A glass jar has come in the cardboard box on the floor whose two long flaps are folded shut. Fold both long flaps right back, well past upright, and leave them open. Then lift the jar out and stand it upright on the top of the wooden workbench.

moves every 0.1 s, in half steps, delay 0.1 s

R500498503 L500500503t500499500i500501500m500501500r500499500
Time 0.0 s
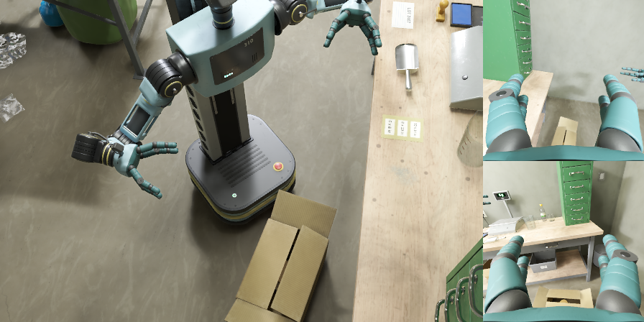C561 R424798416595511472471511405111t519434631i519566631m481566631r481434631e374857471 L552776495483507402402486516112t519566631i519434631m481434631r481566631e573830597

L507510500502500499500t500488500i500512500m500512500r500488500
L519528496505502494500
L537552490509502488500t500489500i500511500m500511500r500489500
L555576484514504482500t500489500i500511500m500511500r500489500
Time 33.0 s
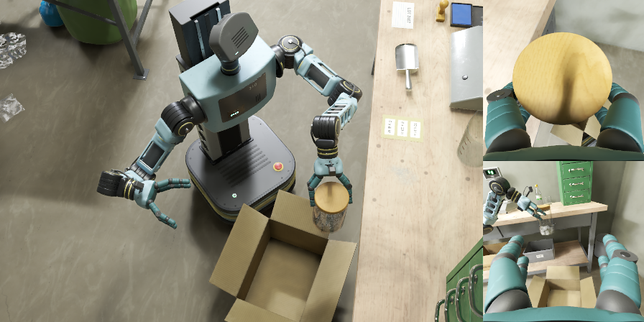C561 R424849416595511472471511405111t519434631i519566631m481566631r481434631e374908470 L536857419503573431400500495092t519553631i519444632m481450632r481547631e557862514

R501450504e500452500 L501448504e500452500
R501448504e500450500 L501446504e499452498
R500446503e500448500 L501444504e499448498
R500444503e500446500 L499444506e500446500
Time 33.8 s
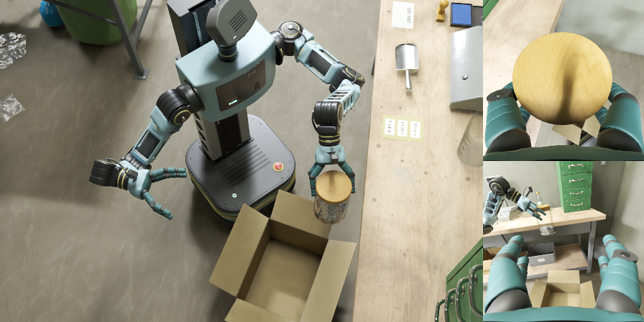C561 R424832416595511472471511405111t519434631i519566631m481566631r481434631e374891470 L536840419503573431400500495092t519553631i519444632m481450632r481547631e557845514

R500470503e504468505 L501468504e500466500
R500480503e501480502 L501476504e500480500
R500488503 Le499490498
hold
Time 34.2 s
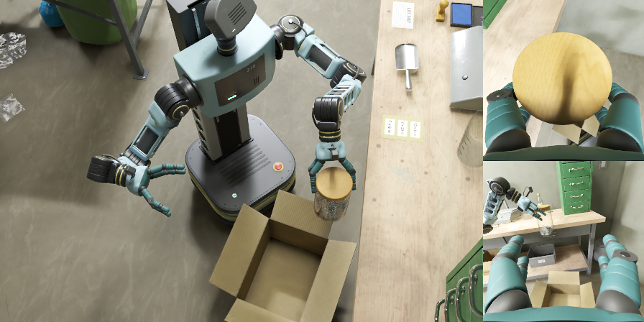C561 R424828416595511472471511405111t519434631i519566631m481566631r481434631e374887471 L536836419503573431400500495092t519553631i519444632m481450632r481547631e557841515

hold
hold
L510474507498498501500
L524454509498496501500
L551432514498494501500
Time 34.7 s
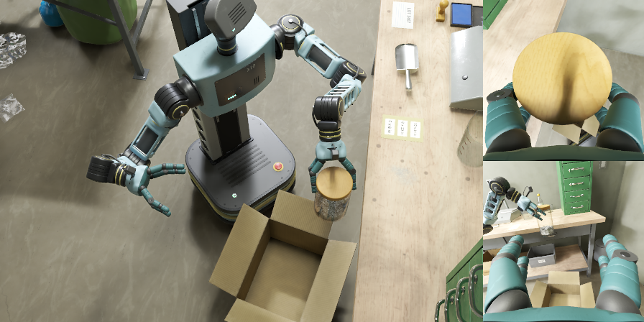C561 R424828416595511472471511405111t519434631i519566631m481566631r481434631e374886471 L537835419503573431400500495092t519553631i519444632m481450632r481547631e557839515

L575426516497492500500
L600434517499490498500
L616446515499490498500
L625466514500490500500i501541498
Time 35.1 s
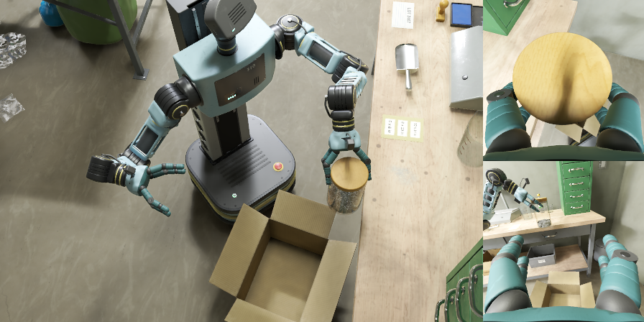C561 R424828416595511472471511405111t519434631i519566631m481566631r481434631e374886471 L550824421507572431400500490092t519553631i519444632m481450632r481547631e559832517

L630480513497492500500
L630494513497492500500
L625502514
L603516510499494498500
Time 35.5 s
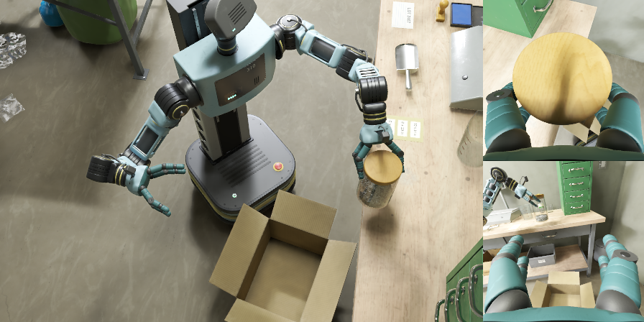C561 R424828416595511472471511405111t519434631i519566631m481566631r481434631e374886471 L572821422509572432401499486092t519553631i519444632m481450632r481546631e562828520

L577530510
L542540506
L519544506
L504536505
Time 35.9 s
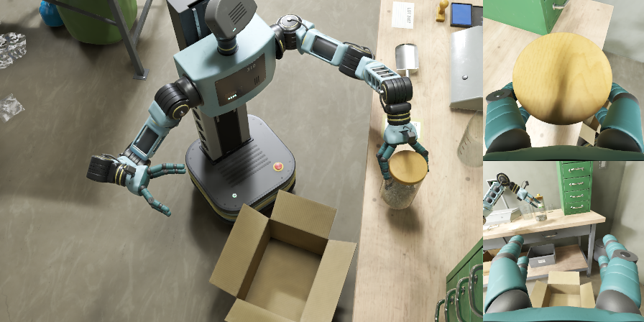C561 R424828416595511472471511405111t519434631i519566631m481566631r481434631e374886471 L585827423511572432401500484092t519553631i519444632m481450632r481546631e564831522

L498526504e506526501
L498516504e502520499
L498514504
L498508504
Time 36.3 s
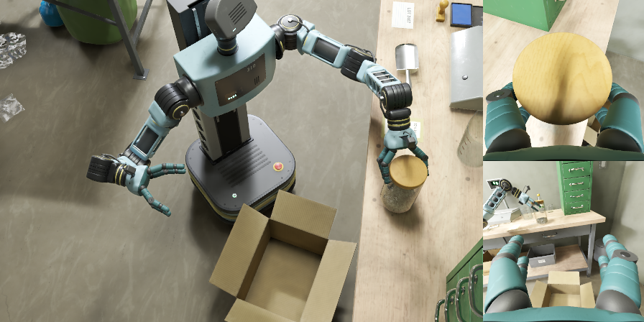C561 R424828416595511472471511405111t519434631i519566631m481566631r481434631e374886471 L585832423511572432401500484092t519553631i519444632m481450632r481546631e565835523

hold
hold
hold
L501504502501500502500t500485501i500521502m500523500r500478499
Lt499500500i500501500m500500501r500501500
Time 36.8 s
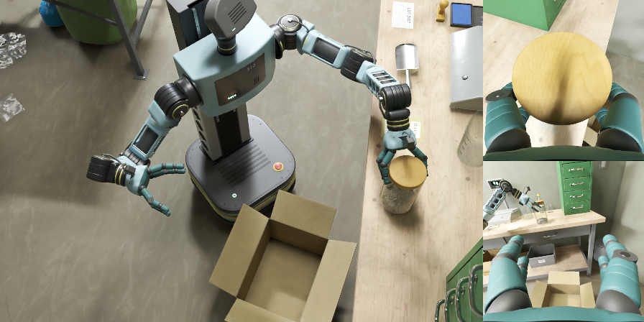C561 R424828416595511472471511405111t519434631i519566631m481566631r481434631e374886471 L585832423511572431401500484092t519552631i519444631m481450632r481546631e565836523

L501502504t500502500i500498500m500498500r500502500
Lt500504500i500496500m500496500r500504500
L500498507t500510500i500493501m500489500r500516500
L499496508t500512499i500493500m500486499r500519499
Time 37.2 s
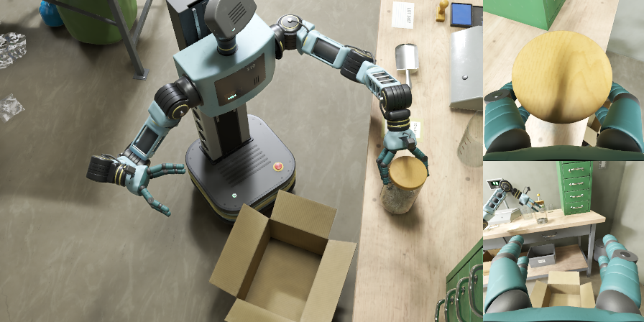C561 R424828416595511472471511405111t519434631i519566631m481566631r481434631e374886471 L585833423511572432401499484100t519556631i519440631m481447632r481549631e565836523

L498494511t500508500i500495500m500489499r500515499
L498492517r500507499
L496488528r500501500
L494480542
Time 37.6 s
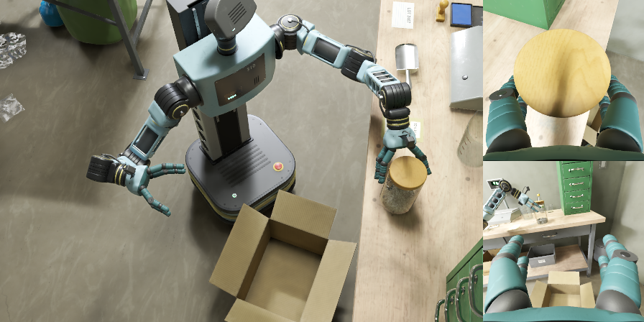C561 R424828416595511472471511405111t519434631i519566631m481566631r481434631e374886471 L584832425511572432401500484112t519566631i519434631m481434631r481566631e567836525

L491472562
L488462577
L487450590
L486438595
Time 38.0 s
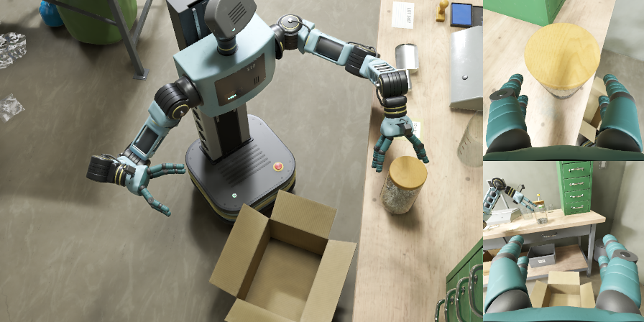C561 R424828416595511472471511405111t519434631i519566631m481566631r481434631e374886471 L583827435511572431401500484112t519566631i519433631m481434631r481566631e572837532

L486438588
L488446571
L492466546
hold
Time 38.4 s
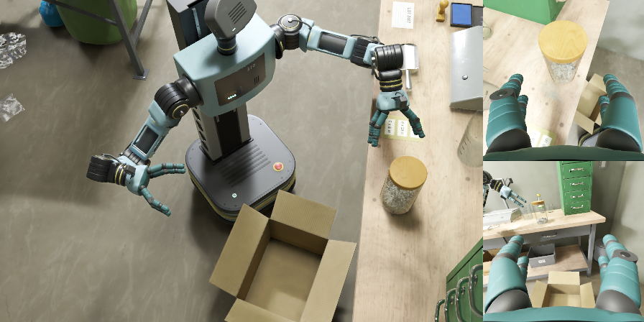C561 R424827416595511472471511405111t519434631i519566631m481566631r481434631e374886471 L581817449511572431401500484112t519566631i519433631m481434631r481566631e575835537

hold
hold
hold
hold
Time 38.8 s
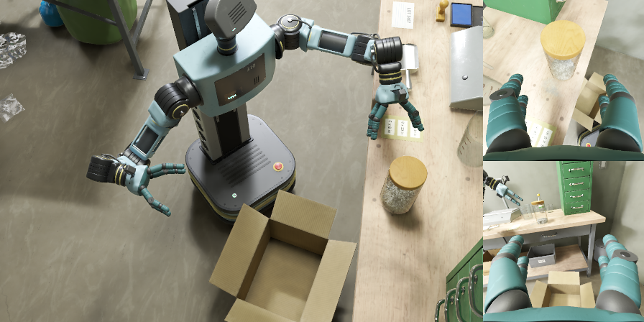C561 R424828416595511472471511405111t519434631i519566631m481566631r481434631e374886471 L580816450511572432401499484112t519566631i519433631m481434631r481566631e575834537

L501498504
hold
hold
L501500504
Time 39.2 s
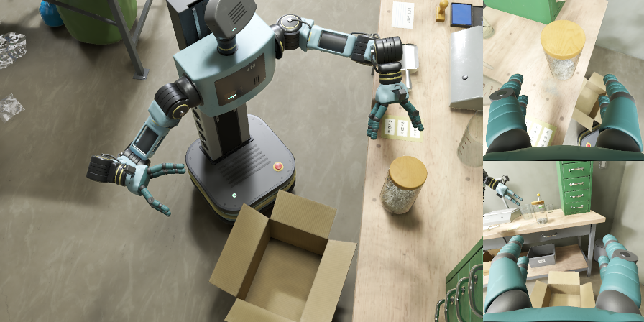C561 R424828416595511472471511405111t519434631i519566631m481566631r481434631e374886471 L580816450511572432401499484112t519566631i519433631m481434631r481566631e575834538

hold
hold
hold
hold
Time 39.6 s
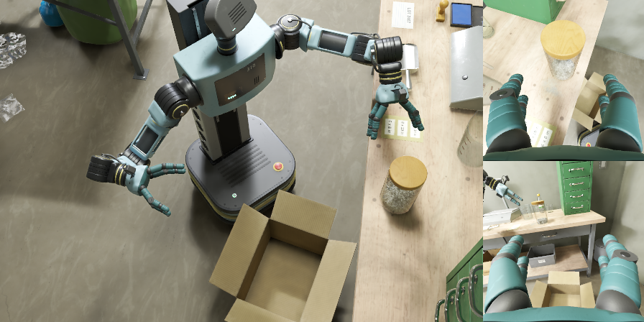C561 R424828416595511472471511405111t519434631i519566631m481566631r481434631e374886471 L581816450511572432401499484112t519566631i519433631m481434631r481566631e575834538

done
